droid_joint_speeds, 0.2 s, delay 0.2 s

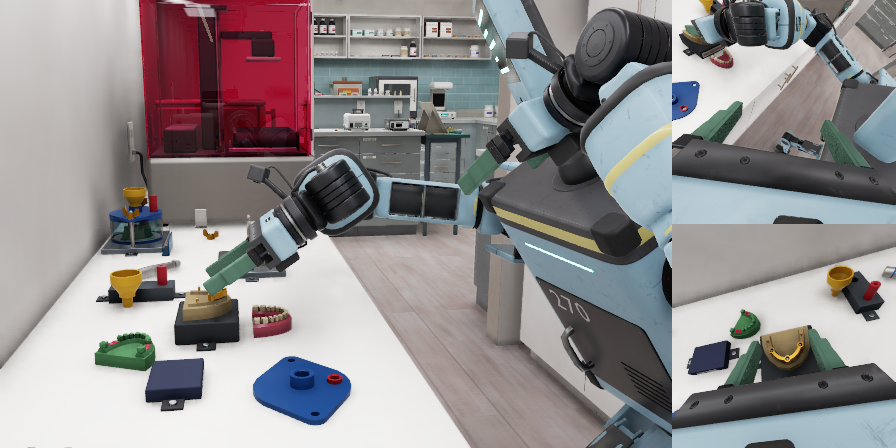R joints 130 19 -82 94 40 -89 -101, 680 -68 79, 82 -10 -56, -12 -99 -1, 65. L joints 125 46 -30 125 -60 86 28, 348 119 241, 15 -77 -62, -92 -34 19, 110. Torso joints 287. Base. Camera 750 818 334, -26 -94 -20, -96 27 0

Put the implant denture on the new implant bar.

[-0.05, 0.07, 0.02, 0.66, 0.00, -0.43, 0.38, 0.22, 0.00, 0.00, 0.00, 0.00, 0.00, 0.00, 0.00, 0.00, 0.000, 0.000, 0.000, 0.00]
